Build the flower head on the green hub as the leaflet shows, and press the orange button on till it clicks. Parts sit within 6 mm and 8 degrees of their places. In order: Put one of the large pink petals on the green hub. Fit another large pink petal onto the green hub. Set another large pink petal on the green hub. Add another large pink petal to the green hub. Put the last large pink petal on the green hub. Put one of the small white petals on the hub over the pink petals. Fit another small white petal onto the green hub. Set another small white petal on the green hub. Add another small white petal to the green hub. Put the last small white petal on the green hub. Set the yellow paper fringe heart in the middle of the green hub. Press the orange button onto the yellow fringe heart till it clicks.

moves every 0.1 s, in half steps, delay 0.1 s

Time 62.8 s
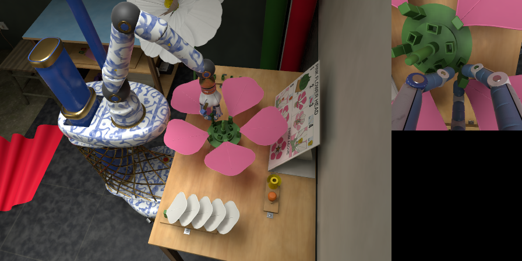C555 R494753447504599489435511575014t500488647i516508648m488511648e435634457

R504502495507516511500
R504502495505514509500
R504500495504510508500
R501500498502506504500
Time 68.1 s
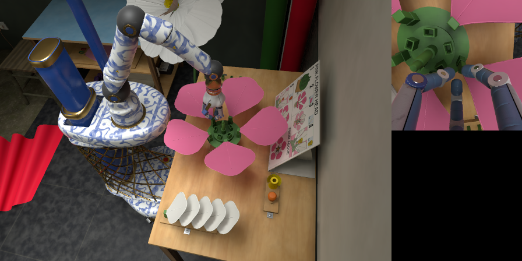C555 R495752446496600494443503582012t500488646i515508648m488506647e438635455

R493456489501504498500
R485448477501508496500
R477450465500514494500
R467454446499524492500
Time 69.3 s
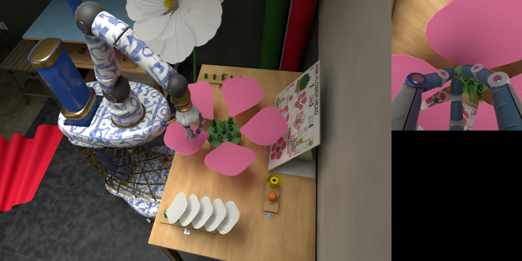C555 R473733409513599492522505597012t500488646i515508648m488506647e408627451

R455498426501558496500
R454500425503558497500
R454504425503556497500
R454506425501556498500
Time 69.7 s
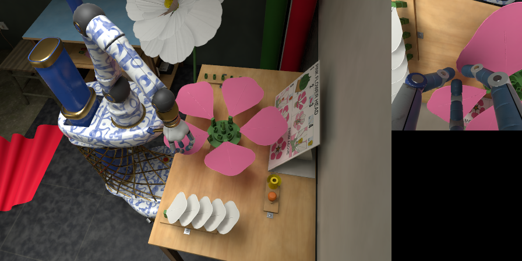C555 R463733393512599490561501579012t500488646i515508648m488506647e409627448

R454506425501558498500
R454510425504558495500
R454514425505558494500
R452518426507556495500
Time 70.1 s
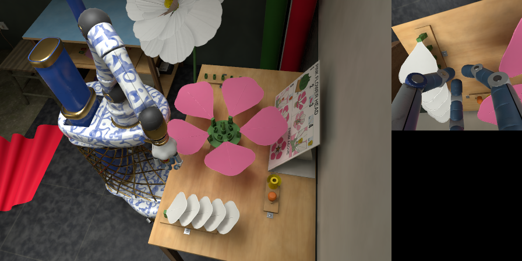C555 R453735376510599489589496545012t500488646i515508648m488506647e415629442

R454522427508556494500
R455528426509556492500
R455536429511554491500
R459546434509548489500
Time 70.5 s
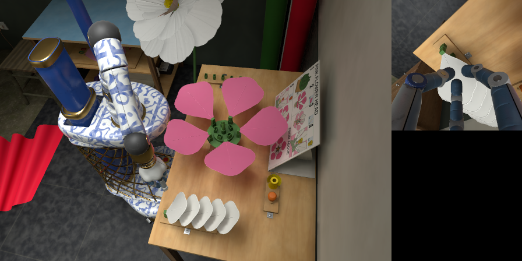C555 R443742360512599493599489503012t500488646i515508648m488506647e422634430

R462556442509540489500
R470564454506528492500e522540433
R480566468504518495500
R489560483503510497500
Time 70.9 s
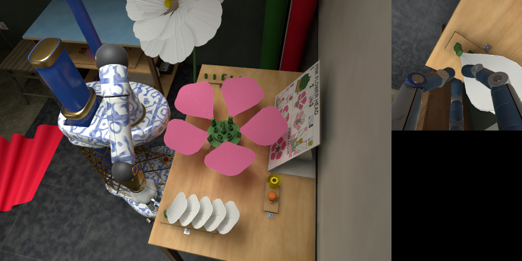C555 R437755350516599496596483480012t500488646i515508648m488506647e427642415

R492550494501504498500
R497528497
hold
hold
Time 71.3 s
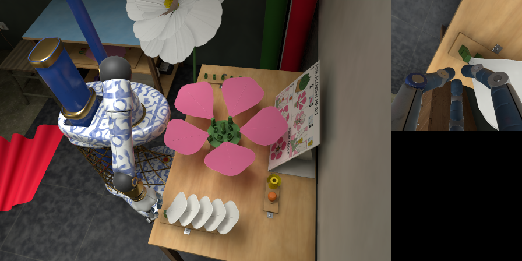C555 R436762348517599496596483478012t500488646i515508648m488506647e428645410

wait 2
Rt500494498i503503499m495503499
Rt500490501
Rt500487502m494504500
Rt500484504
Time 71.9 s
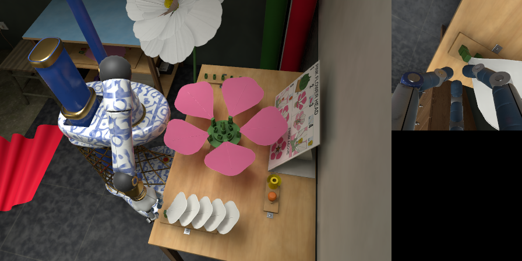C555 R436762348517599496596483478021t500481646i517510647m485508646e428645411

Rt500485503
Rt500486501
Rt500488500
Rt500488499
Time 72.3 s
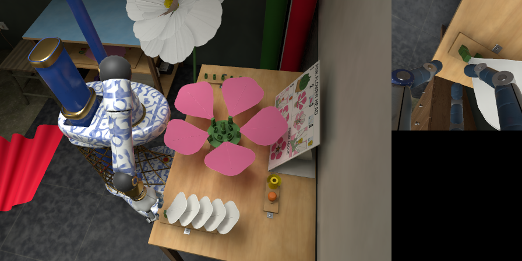C555 R436762348517599496596483478036t500463649i518511647m482510647e428645411

Rt500487499
Rt500487499
Rt500487498
Rt500490498
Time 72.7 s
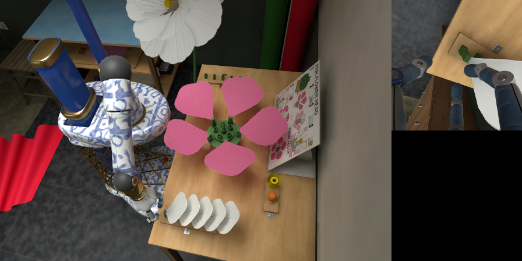C555 R436762348517599496596483478046t500448648i518511647m482510647e428645411

R499504502
R500516506
R502532510
R504542514
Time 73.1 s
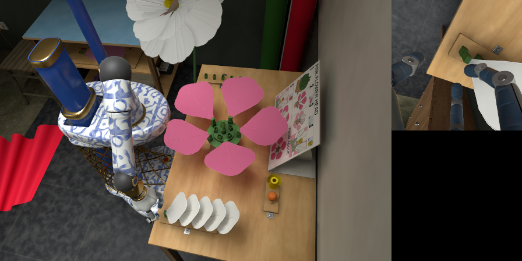C555 R436764349517599496596483478052t500440646i518511647m482510647e428646409

R504546517500502500500
R508540512
R515532504
R518522500
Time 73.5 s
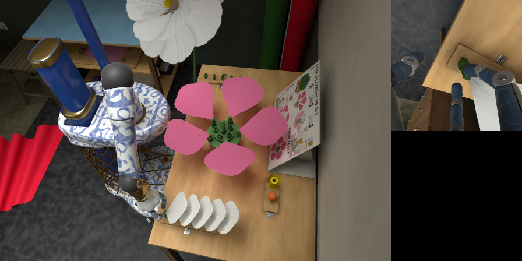C555 R438774352517599496596483477052t500440646i518511647m482510647e429650406

R518514497
R511508499
hold
hold
